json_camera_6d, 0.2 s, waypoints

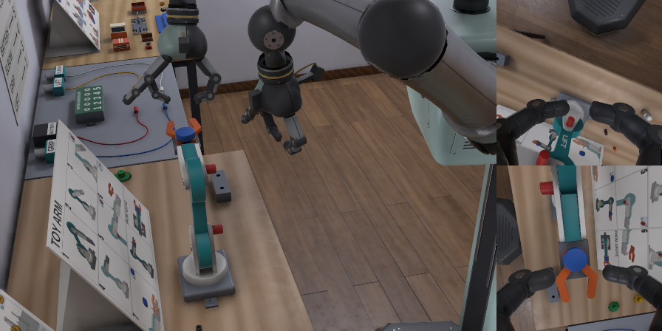R -125 -118 1243, -3 97 26, -98 3 -20, 44, tips 0 -32 129, 23 102 129, 0 30 130, -23 100 131. L 63 -39 1193, 11 76 64, 49 52 -70, 18, tips 0 19 129, 23 -103 129, 0 -17 131, -23 -100 131. Base. Camera 876, -4 -85 -53
{"right": {"position": [-0.125, -0.118, 1.243], "rotation": [0.197, 0.261, -0.945, -0.980, 0.025, -0.198], "gripper": 0.044, "thumb": [0.000, -0.032, 0.129], "index": [0.023, 0.102, 0.129], "middle": [0.000, 0.030, 0.130], "ring": [-0.023, 0.100, 0.131]}, "left": {"position": [0.063, -0.039, 1.193], "rotation": [0.867, -0.388, 0.314, 0.487, 0.517, -0.705], "gripper": 0.018, "thumb": [0.000, 0.019, 0.129], "index": [0.023, -0.103, 0.129], "middle": [0.000, -0.017, 0.131], "ring": [-0.023, -0.100, 0.131]}, "base": [0.000, 0.000, 0.000]}

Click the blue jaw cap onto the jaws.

{"right": {"position": [-0.126, -0.129, 1.236], "rotation": [0.197, 0.262, -0.945, -0.980, 0.028, -0.196], "gripper": 0.045, "thumb": [0.000, -0.032, 0.129], "index": [0.023, 0.102, 0.130], "middle": [0.000, 0.031, 0.131], "ring": [-0.023, 0.103, 0.129]}, "left": {"position": [0.063, -0.038, 1.194], "rotation": [0.866, -0.388, 0.314, 0.487, 0.517, -0.704], "gripper": 0.018, "thumb": [0.000, 0.019, 0.129], "index": [0.023, -0.102, 0.129], "middle": [0.000, -0.017, 0.131], "ring": [-0.023, -0.104, 0.128]}, "base": [0.000, 0.000, 0.000]}
